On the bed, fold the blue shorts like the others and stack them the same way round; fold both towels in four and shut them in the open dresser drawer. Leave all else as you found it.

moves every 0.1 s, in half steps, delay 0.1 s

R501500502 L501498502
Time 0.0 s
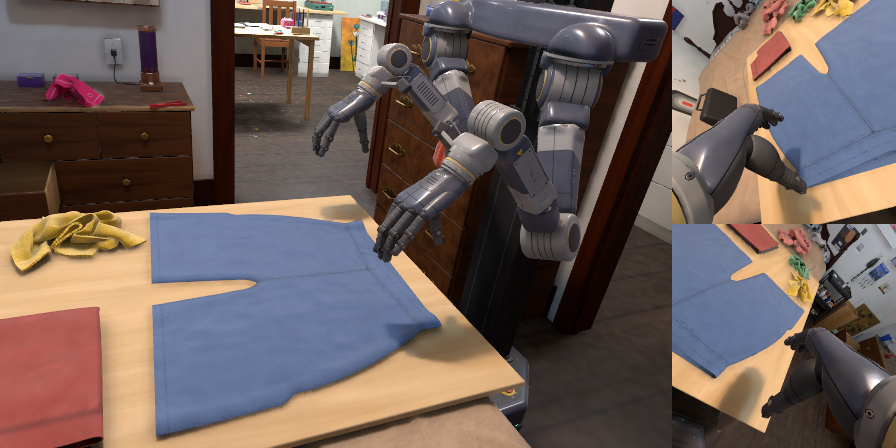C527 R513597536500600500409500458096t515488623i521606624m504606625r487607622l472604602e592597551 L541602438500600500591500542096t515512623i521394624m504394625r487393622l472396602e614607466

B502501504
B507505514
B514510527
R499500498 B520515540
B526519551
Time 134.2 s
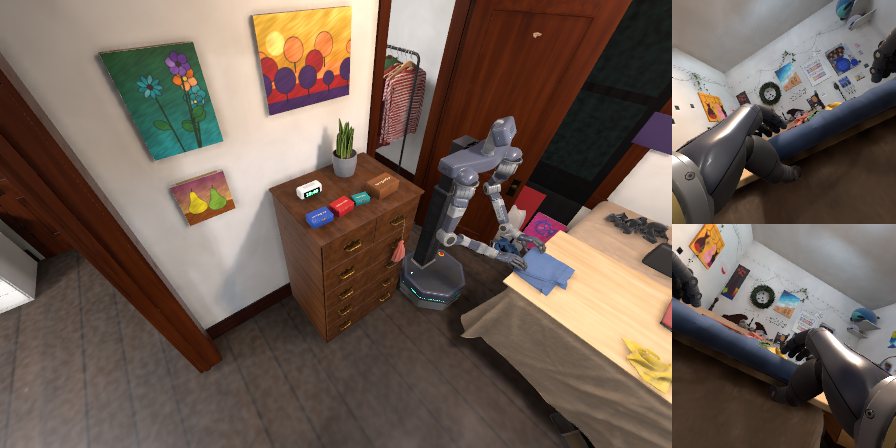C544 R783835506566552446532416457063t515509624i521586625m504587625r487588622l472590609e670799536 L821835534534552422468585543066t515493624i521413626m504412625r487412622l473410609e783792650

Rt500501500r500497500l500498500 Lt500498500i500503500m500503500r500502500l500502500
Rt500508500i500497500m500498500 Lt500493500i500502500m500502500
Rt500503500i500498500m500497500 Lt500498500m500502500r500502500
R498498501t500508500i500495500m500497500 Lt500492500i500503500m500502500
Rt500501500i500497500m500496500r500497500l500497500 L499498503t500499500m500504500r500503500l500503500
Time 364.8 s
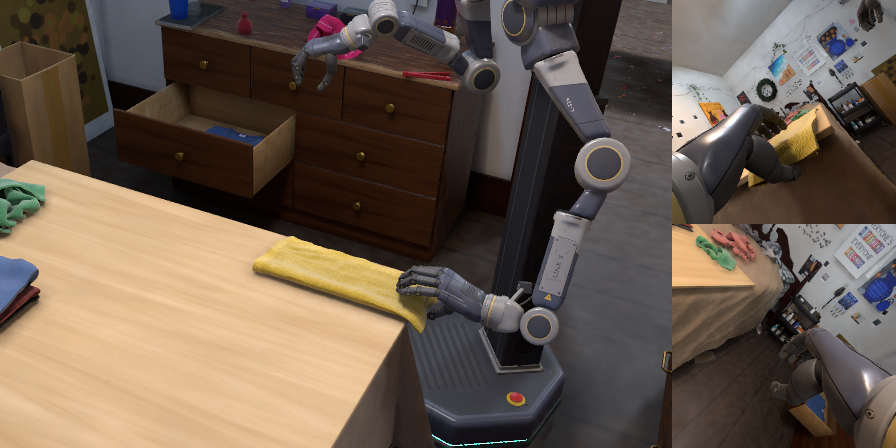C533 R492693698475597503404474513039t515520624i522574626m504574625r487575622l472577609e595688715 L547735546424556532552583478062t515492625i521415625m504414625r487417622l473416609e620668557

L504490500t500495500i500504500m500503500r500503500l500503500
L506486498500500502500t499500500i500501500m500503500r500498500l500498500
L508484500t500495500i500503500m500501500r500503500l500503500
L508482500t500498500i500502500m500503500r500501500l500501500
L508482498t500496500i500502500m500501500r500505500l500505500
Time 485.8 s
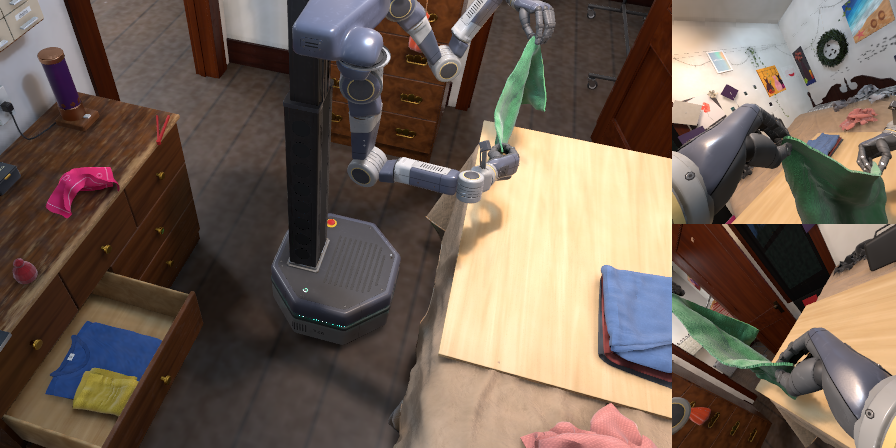C548 R624758561507528596600497494001t515541622i521555625m504559625r487553622l473555610e528768548 L643703612516571432455567559000t516455622i521442626m504444624r488448622l473447609e591753657

R488476461480512496500t502513496i500491497l500499500 L493512494498484510500
R490476463478512495500 L491516496500482510500
R490478463478512497500t502513495m501494497r500499500 L491520496500482510500
R490478463478512497500t501513495i499489496r500498500l500498500 L491524494500482510500
R489478465478512497500 L491526494500482510500
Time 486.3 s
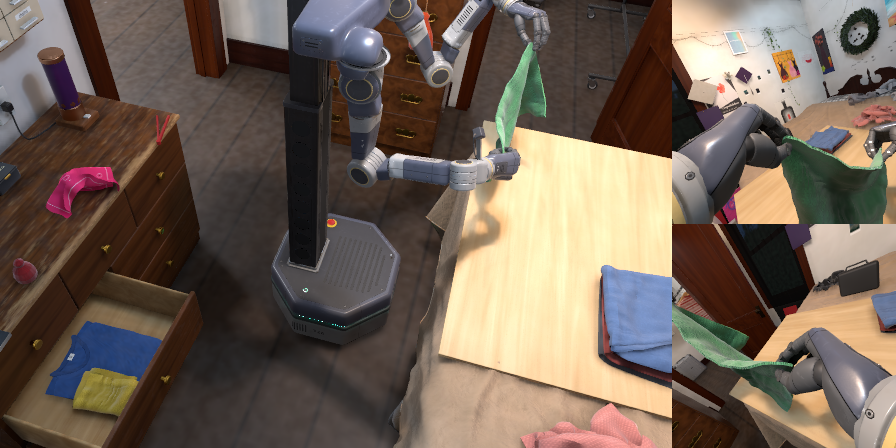C548 R622753552518544588598492484001t516541623i521556626m504559626r487552622l473554610e528768548 L642708611519572433441563551000t516455622i521442626m504444624r488448622l473447609e586756656

R491480467478512497500 L491528494498482510500
R492480470478512495500 L491530494498484510500
R491482474478512495500 L491530496500484508500
R492484478478512497500 L493530496500482508500
R492484480478510497500 L493530496498482510500
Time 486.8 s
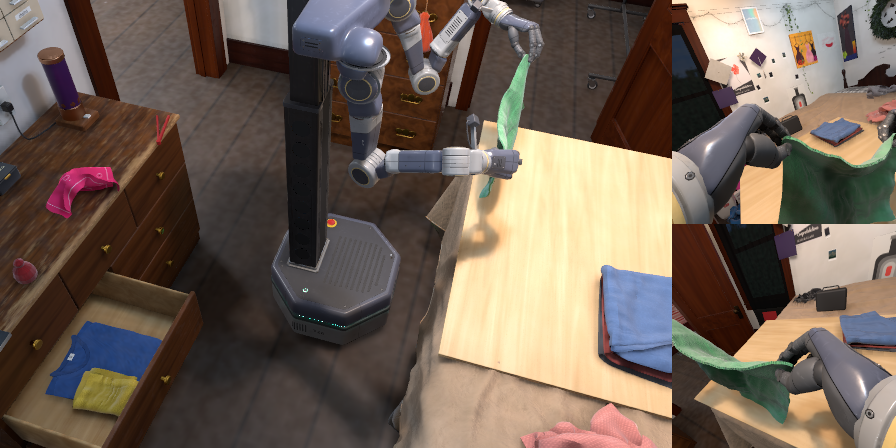C548 R620749542530562572595484474001t516541623i521556626m504559626r487550622l473552610e529768547 L640717609524574437426556537000t515455622i521442626m504444624r488448622l473447609e574763652

R494484482478510495500 L493530496500484510500
R495486485480512496500 L493528494500484510500
R494488489480512498500 L495530495498484508500
R494490489480510498500 L495530497498484508500
R494490491482510496500 L494530499500486508500
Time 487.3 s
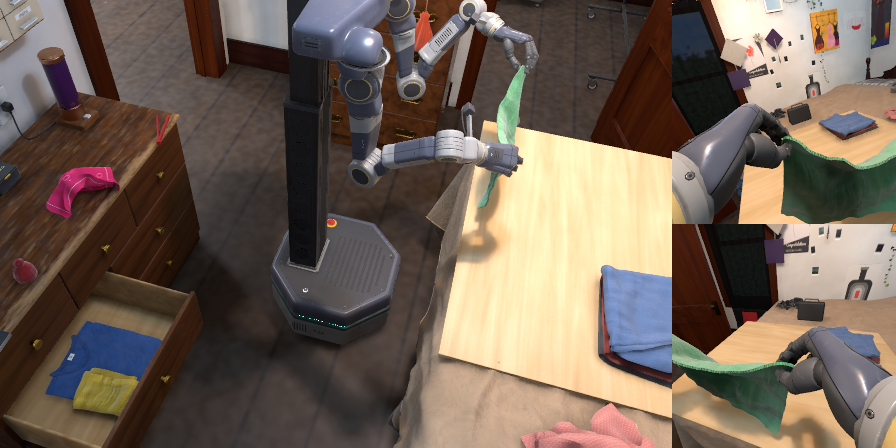C548 R619746537539574555592476468001t516542623i521556626m504559626r487550622l473552610e529768547 L639726608527575440417549524000t515455622i521442626m504444624r488448622l473447609e564767650

R496490491482510496500 L495530497500486508500
R496492491482510498500 L495530497498486508500
R495492493484508499500 L495528497498488508500
R497492495486508497500 L497526497501488506500
R497494495486508497500 L496526499501488506500
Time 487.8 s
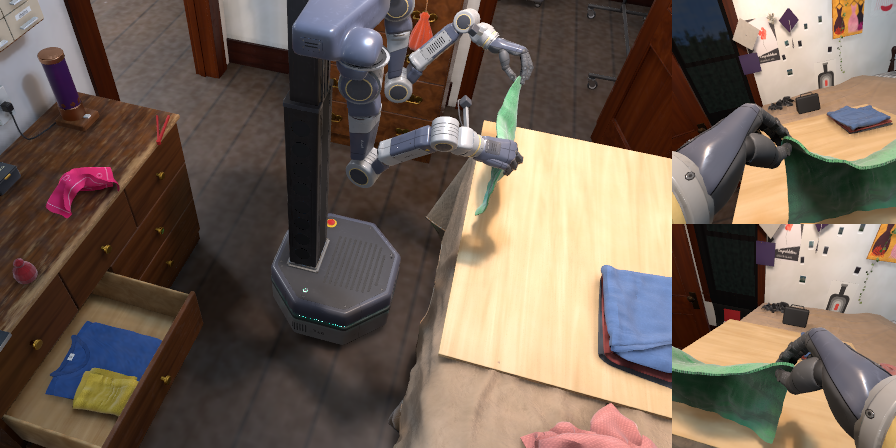C548 R619744534545580539588468465001t516542623i521556626m504559626r487550622l473552610e527769547 L638734607529577443411543513000t515455622i521442626m504444624r488448622l473447609e554768649

R497496497486508497500 L496526499499490506500
R497496497486508497500 L497524497499490506500
R496494499488506499500 L496522499499492504500
R496494499490506498500 L496518499499492504500
R498496500492504498500 L496518499499492504500
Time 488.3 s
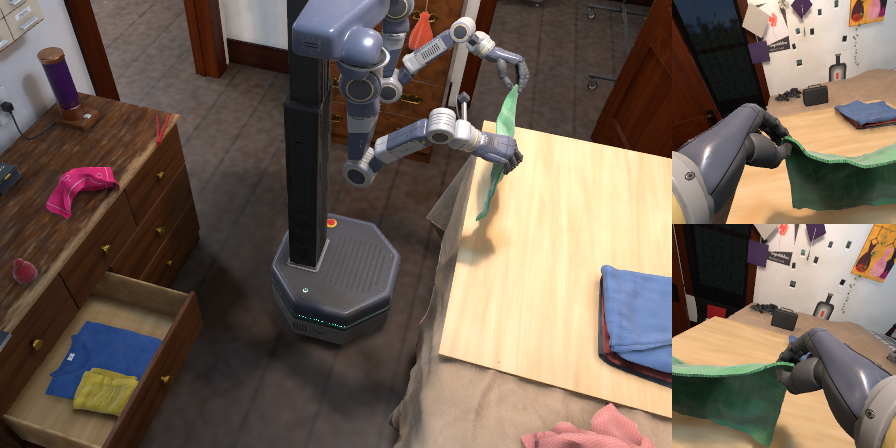C548 R619743533549583526585462463001t516542623i521556626m504559626r487550622l473552610e524769548 L638741607530578445408538505000t515455622i521442626m504443624r488448622l473447609e547769649

R498498502492504498500 L496516499499494504500
L498508500
hold
hold
hold
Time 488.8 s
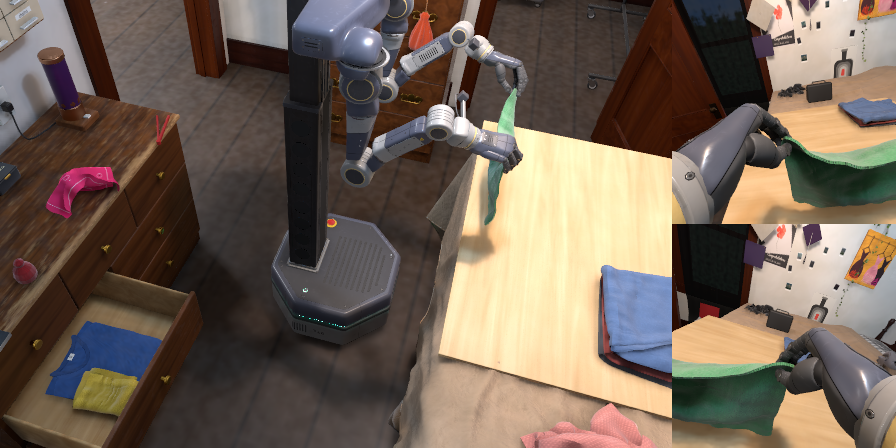C548 R619743533550584523584460463001t516542623i521556626m504559626r487550622l473552610e523769548 L638743607530578445407537502000t515455622i521442626m504443624r488448622l473447609e545769649

hold
R498500500
hold
hold
R498500502 L500500502
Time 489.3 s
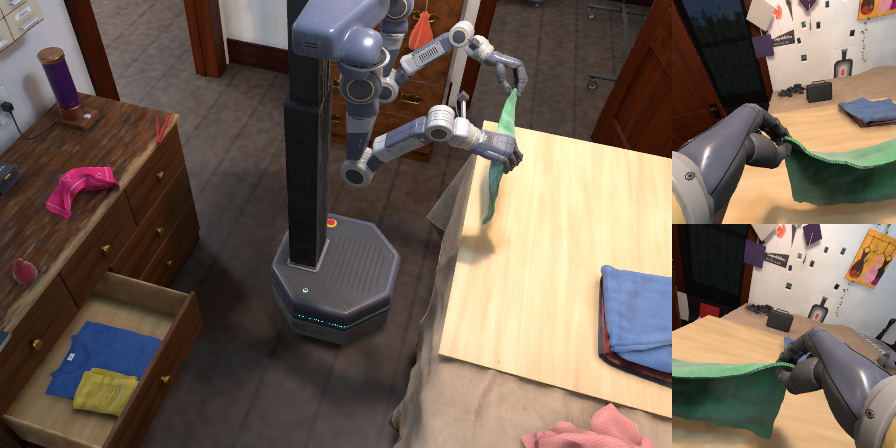C548 R619743532549584523584461463001t516542623i521556626m504559626r487550622l473552610e523769548 L638743607530578445407537502000t515455622i521442626m504443624r488448622l473447609e545769649

hold
L498498502
hold
hold
hold
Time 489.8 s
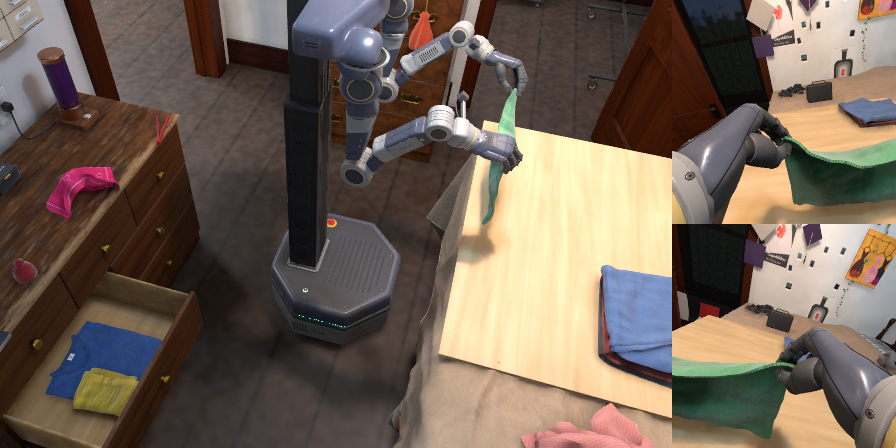C548 R619743533549584523584461463001t516542623i521556626m504559626r487550622l473552610e523769548 L638743607530578445407537502000t515455622i521442626m504443624r488448622l473447609e545769649

hold
hold
hold
hold
hold
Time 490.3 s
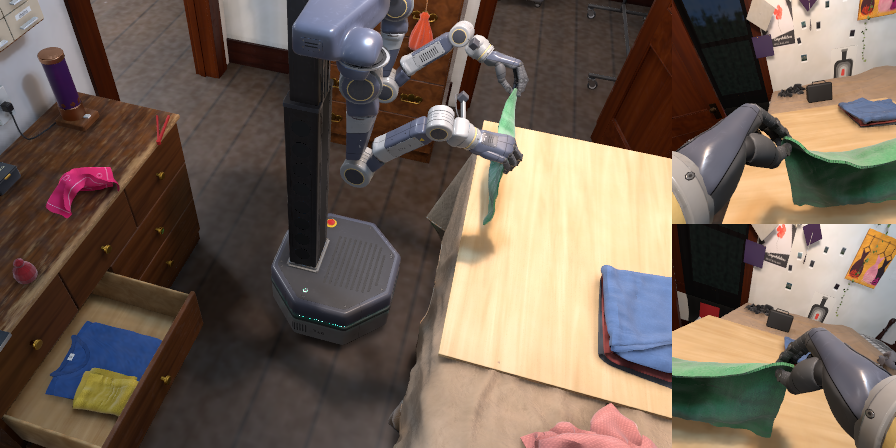C548 R619743533549584523584461463001t516542623i521556626m504559626r487550622l473552610e523769548 L638743607530578445407537502000t515455622i521442626m504443624r488448622l473447609e546769649

hold
B500503500
B500511499
B499523498
B498536498
B498547498
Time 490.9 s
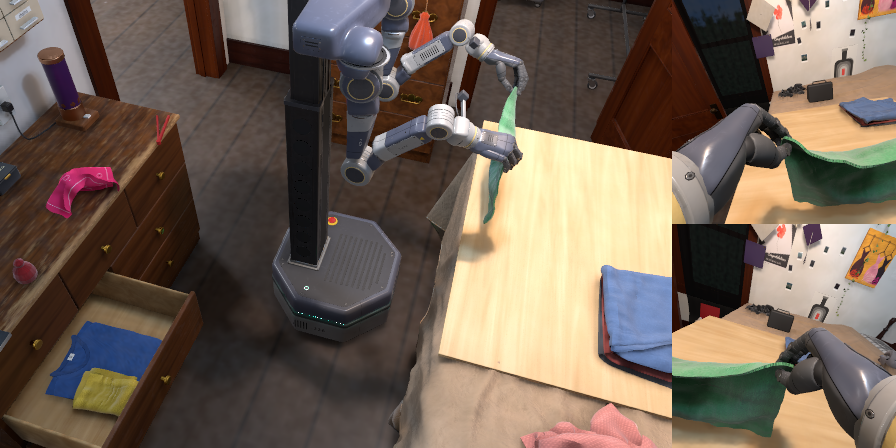C548 R620744537550584523584461462001t516542623i521556626m504559626r487550622l473552610e525769557 L639743612530579446407537503000t515455622i521442626m504443624r488448622l473447609e548769658

B498554497
B498558496
B498560496
B498560496
B498557497
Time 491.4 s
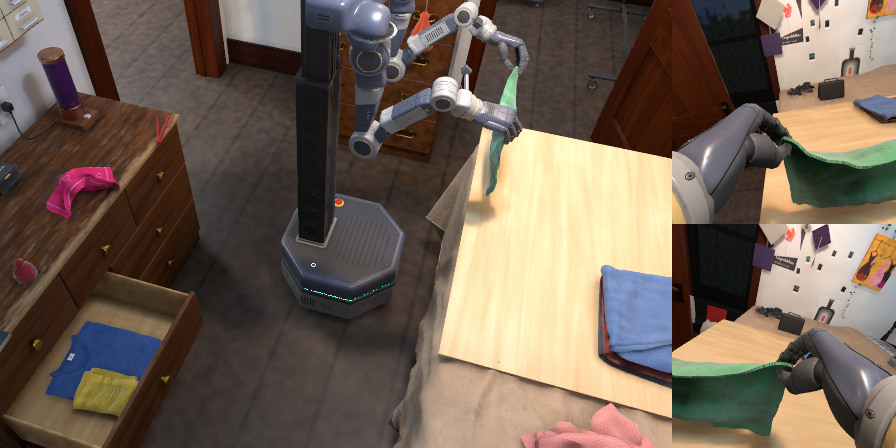C548 R626743568550584522583461461001t516542623i521556626m504559626r487550622l473552610e531769588 L646743642529578445407537504000t515455622i521442626m504443624r488448622l473447609e556769689

B498552497
B498544497
B498534498
B499522499
B500510499
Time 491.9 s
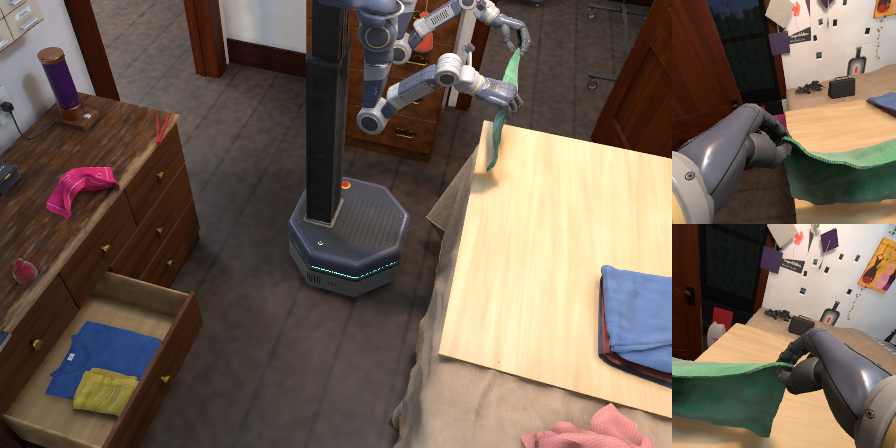C548 R631743592550584521583460461001t516542623i521556626m504559626r487550622l473552610e536769610 L652743666528578444407537504000t515455622i521442626m504443624r488448622l473447609e561769710

hold
hold
hold
hold
hold
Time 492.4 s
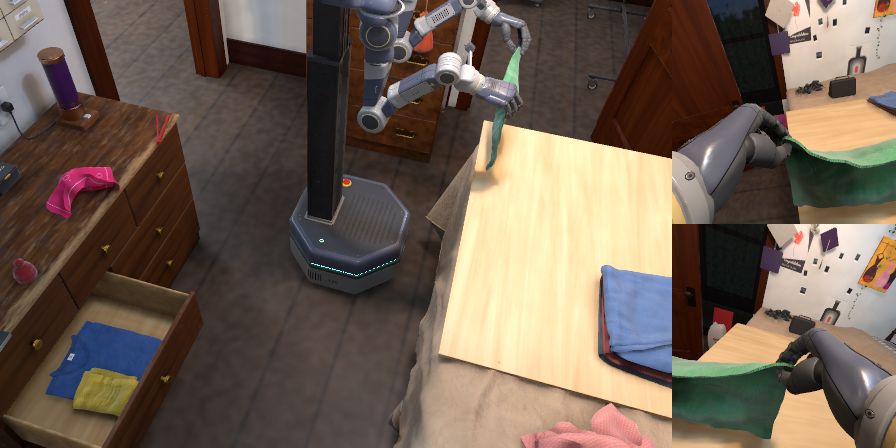C548 R631743591550584521583461460001t515542623i521556626m504559626r487550622l473552610e536769610 L652743665528578445407537505000t515455622i521442626m504443624r488448622l473447609e561769710

hold
hold
hold
hold
hold
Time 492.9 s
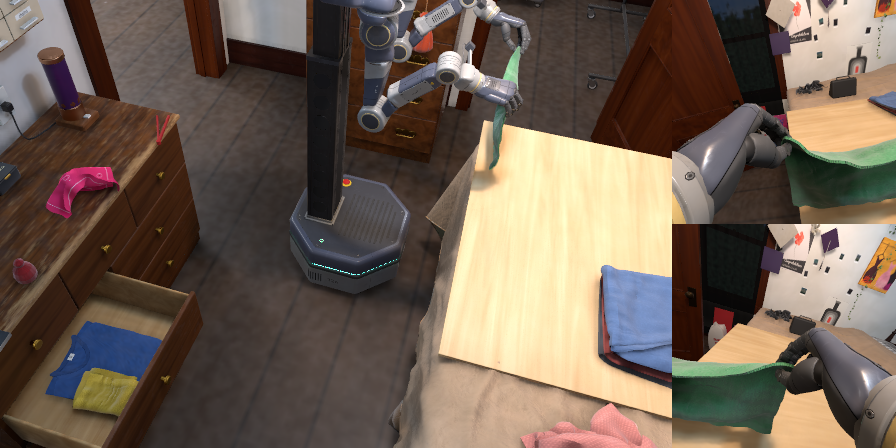C548 R631743592550584521583461460001t515542623i521556626m504559626r487550622l473552610e536769610 L652743666528578445407537505000t515455622i521442626m504443624r488448622l473447609e561769710

hold
hold
hold
hold
hold
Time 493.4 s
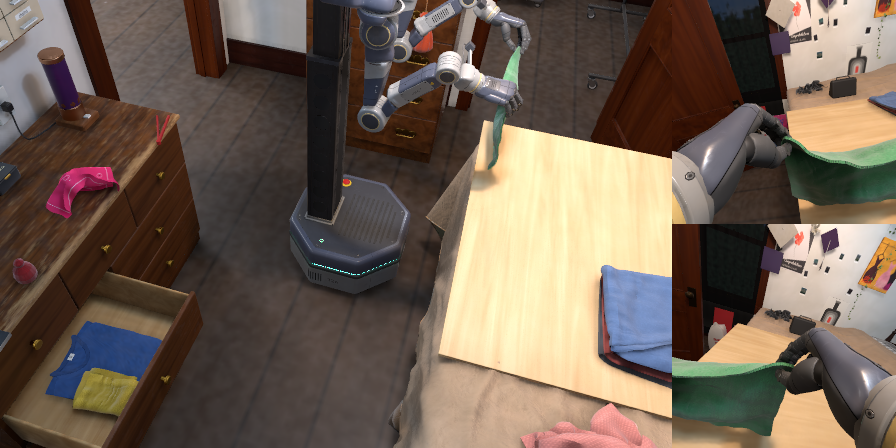C548 R631743592550584521583461460001t515542623i521556626m504559626r487550622l473552610e536769610 L652743666528578445407537505000t515455622i521442626m504443624r488448622l473447609e561769710

hold
hold
hold
hold
hold
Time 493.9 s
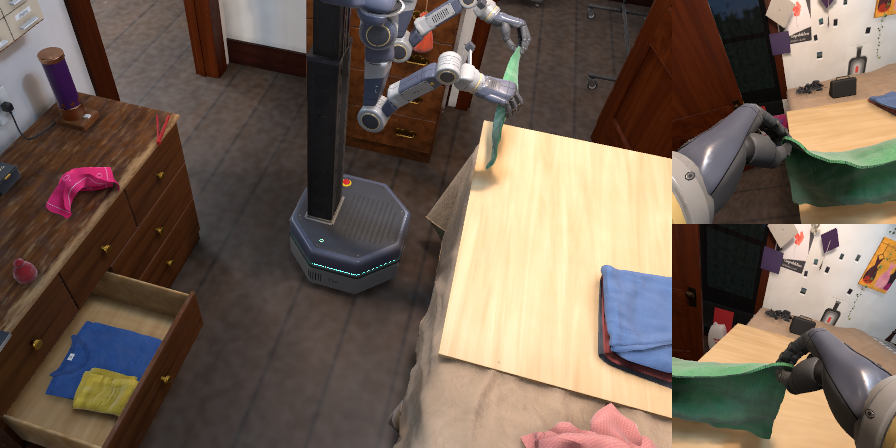C548 R631743592550584521583461460001t515542623i521556626m504559626r487550622l473552610e536769610 L652743666528578445407537505000t515455622i521442626m504443624r488448622l473447609e561769710

hold
hold
hold
hold
hold
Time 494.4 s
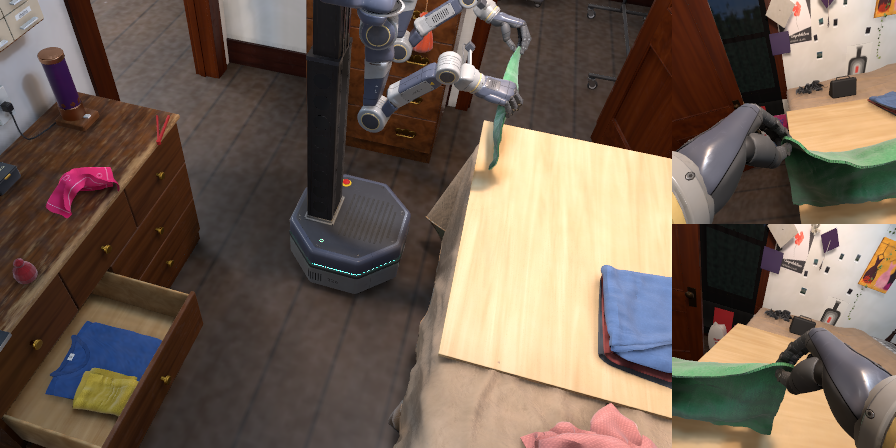C548 R631743592550584521583461460001t515542623i521556626m504559626r487550622l473552610e536769610 L652743666528578445407537505000t515455622i521442626m504443624r488448622l473447609e561769710

hold
hold
hold
hold
hold
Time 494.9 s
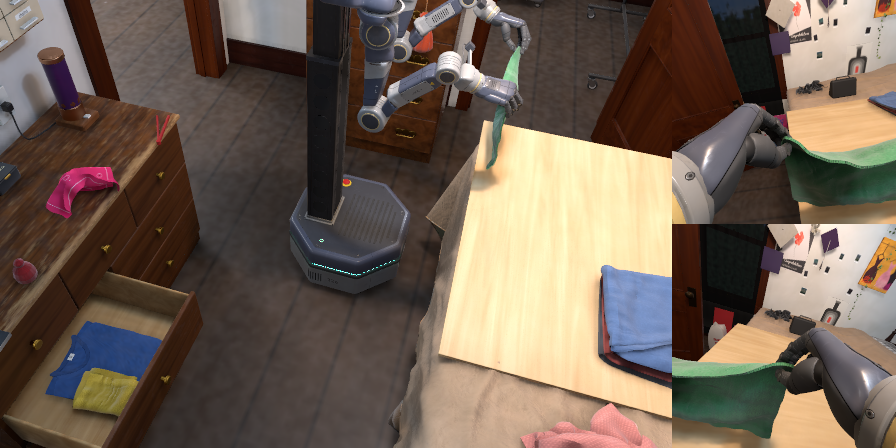C548 R631743592550584521583461460001t515542623i521556626m504559626r487550622l473552610e536769610 L652743666528578445407537505000t515455622i521442626m504443624r488448622l473447609e561769710

hold
hold
hold
hold
hold
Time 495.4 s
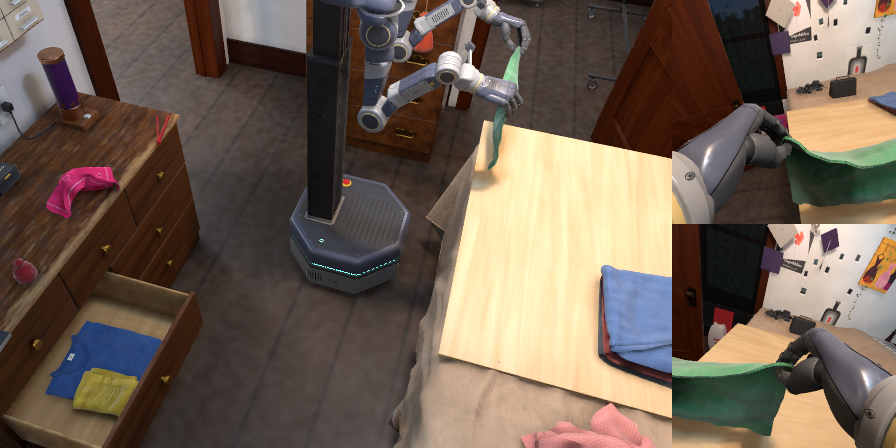C548 R631743592550584521583461460001t515542623i521556626m504559626r487550622l473552610e536769610 L652743666528578445407537505000t515455622i521442626m504443624r488448622l473447609e561769710

hold
hold
R493504503 L495504505
R491508506 L490508510
R489510506 L487510512
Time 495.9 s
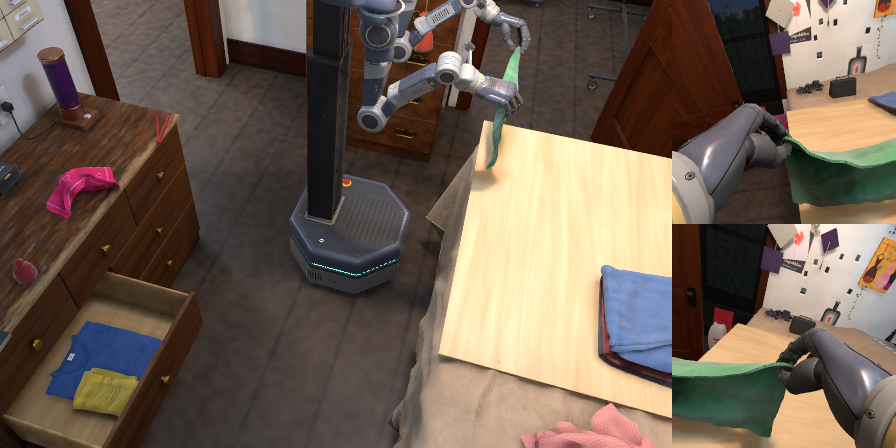C548 R631744592550584521583461460001t515542623i521556626m504559626r487550622l473552610e534769610 L652744666528578445407537505000t515455622i521442626m504443624r488448622l473447609e559769710

R489512506 L489512512
R489514506 L491516512500500502500
R491514506500498502500 L491516512
R493516505 L494518511502500500500
R493518505 L494518509502500500500
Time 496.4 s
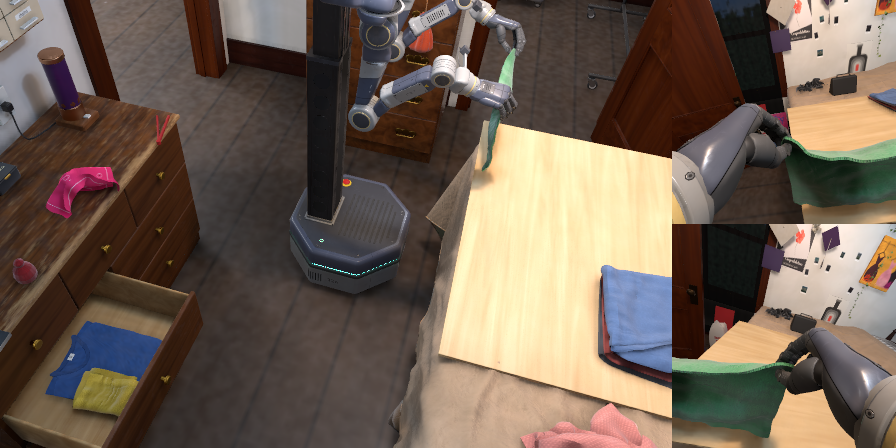C548 R628748594549584522584461461001t516542623i521556626m504559626r487550622l473552610e527769611 L650748670528579445407536505000t515455622i521442626m504443624r488448622l473447609e553769710

R495520503502500502500 L494520507
R498522502 L497522503500500502500
R502524498501498504500 L504524501501502504500
R507524497501496506500 L508524500503504507500
R513524497503498507500 L513524497503504507500
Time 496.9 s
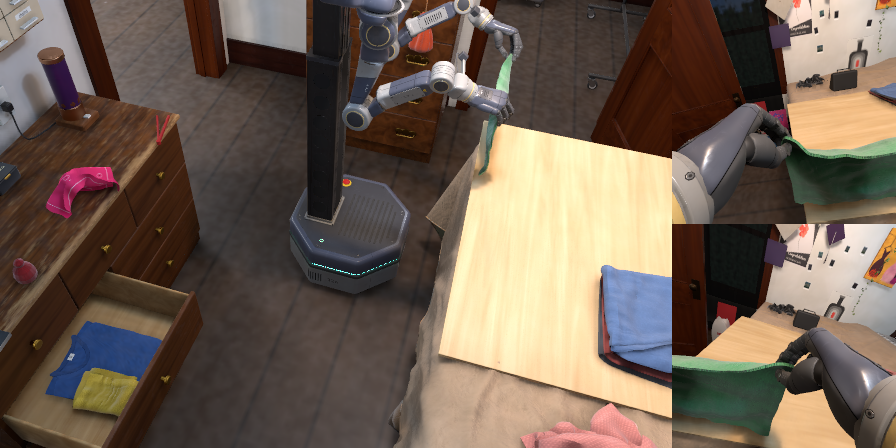C548 R628754594546586523585464462001t516542623i521556626m504559626r487550622l473552610e525769611 L650754671525580445406534506000t515455622i521442626m504444624r488448622l473447609e551768710

R517526496503498505500 L517526496501502506500
R518526494501498504500 L517526496501502504500
R520528494501500506500 L520526494501502504500
R524528493501500506500 L524528493501500504500
R530528492501500504500 L530530492503500505500
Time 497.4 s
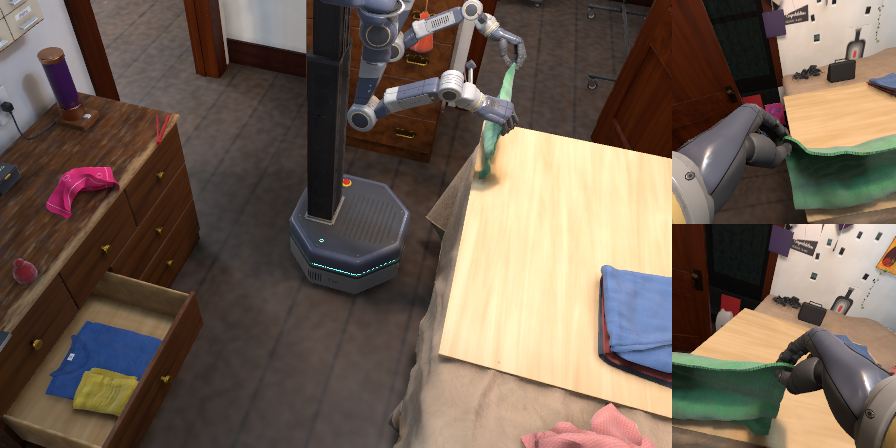C548 R634762593541588525588470462001t515541623i521556626m504559626r487550622l473552610e530769610 L655762669519582446404528509000t515455622i521442626m504444624r488448622l473447609e556769710

R535530491501500504500 L535532491503500507500
R537532490501500506500 L537532490501500506500
R537532490501500506500 L537530490501500504500
R537530490501500504500 L535530491501500504500
R535532489502500502500 L537532490501500504500
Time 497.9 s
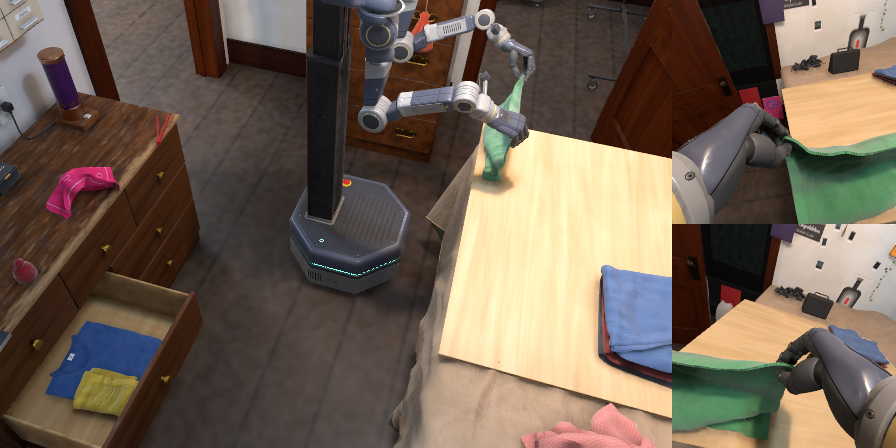C548 R644771590536590527589476462001t515541623i521556626m504559626r487550622l473552610e539769610 L665771666514584447403523510000t515455622i521443626m504444624r488448622l473447609e565769710

R537534490502500502500 L539534488502500502500
R539534488 L539536488
R541534488500500502500 L539536490502500502500
R537534490 L537532491
R533530491500500502500 L532528493500502500500
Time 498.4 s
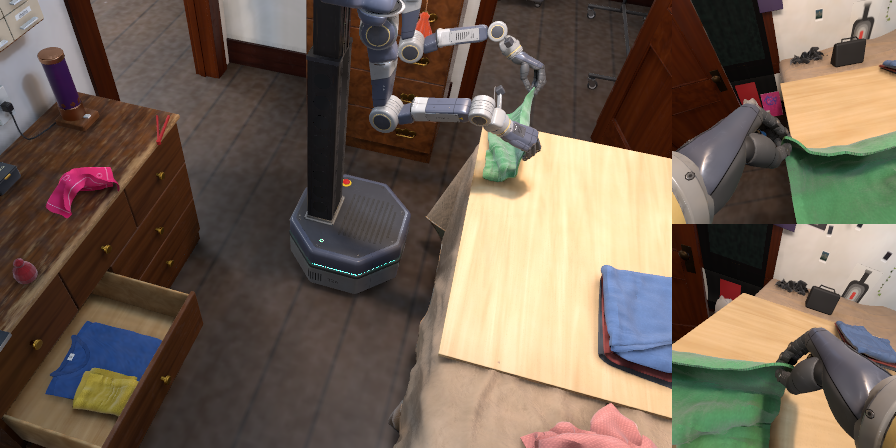C548 R655781587533590528590478462001t515541623i521556626m504559625r487550622l473552610e547767609 L677781663511585448402519510000t515455622i521443626m504444624r488448622l473447609e574768709

R522524494500498500500 L522524494
R509518496 L511518498
R498512500497498493500 L498512500497504493500
R489508502497496487500 L489508502497506487500
R483506504497496485500 L485506505497504485500
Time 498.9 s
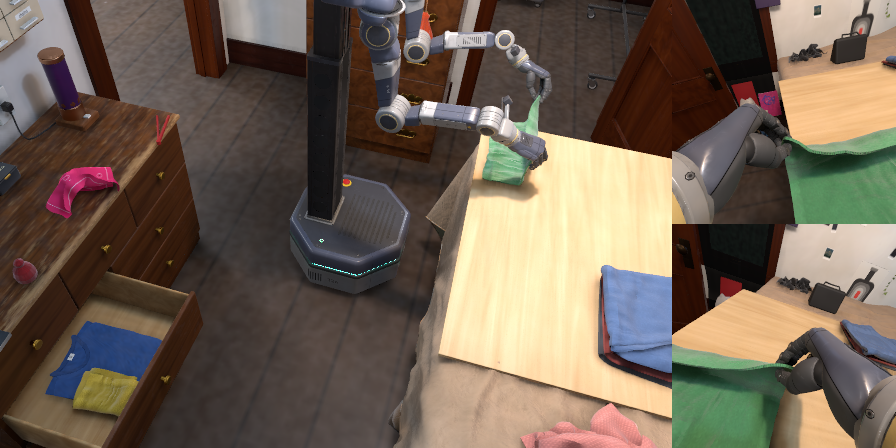C548 R660787586535590528590476465001t516541623i521556626m504559625r487550622l473552610e547767608 L681787662512584447403523513000t515455622i521443626m504444624r488448622l473447609e574768709

R481506504497496487500 L480506506495504485500
R480506506497496487500 L480506506497506487500
R480506506496496489500 L482506506499506487500
R480506506496496489500 L482504506499506487500
R480504506496496489500 L480506506499506487500
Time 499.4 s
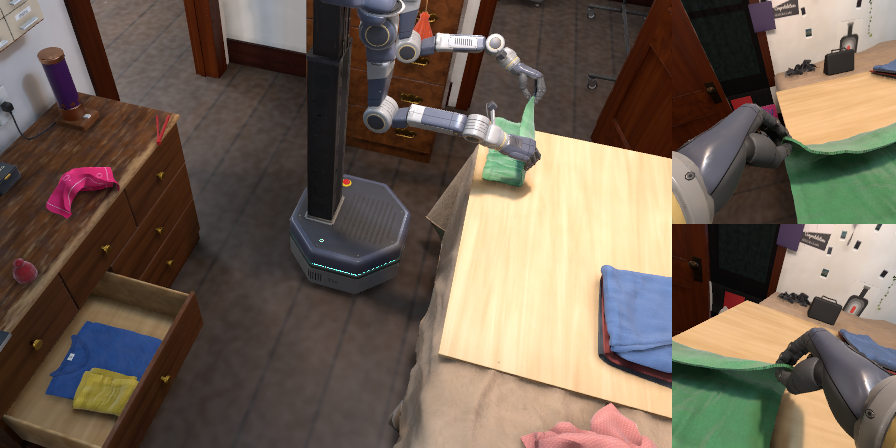C548 R655789587545586526588464469001t516541623i521556626m504559625r487550622l473552610e537769609 L676789663520580444408535517000t515455622i521442626m504444624r488448622l473447609e566769710

R478506506496496491500 L478504506498506489500
R478504506496496491500 L478504506498506489500
R478504506496496491500 L478504506498504489500
R480504506497496493500 L480504506500504492500
R481504504497498493500 L481504504499504494500
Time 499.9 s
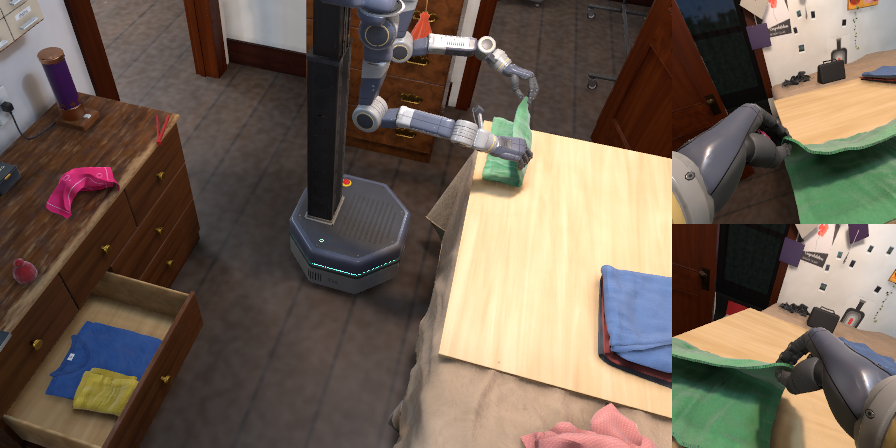C548 R650790588551583524586455474001t516542623i521556626m504559625r487550622l473552610e531769610 L672790665525577442413544521000t515455622i521442626m504444624r488448622l473447609e560769710

R481502504497498493500 L483502504499504494500
R483502504497498493500t501513495 L483502504499504494500
R485502503499498496500 L485502505499502494500
R491502502498498498500
L496500501
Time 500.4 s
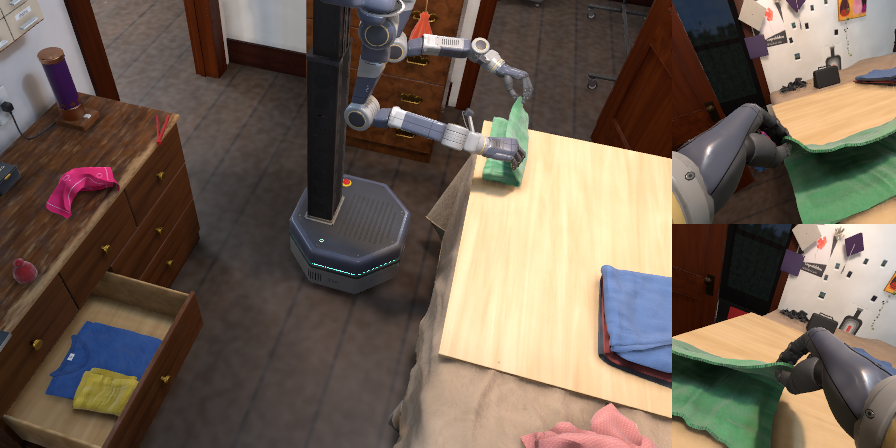C548 R646791589555580524583450477001t516542623i521556626m504559625r487550622l473552610e525769611 L667791666529575441416550523000t515455622i521442626m504444624r488448622l473447609e555769710

hold
hold
R498498502
hold
R496500501 L496500501498502498500
R491504502498500498500 L493506503499502496500
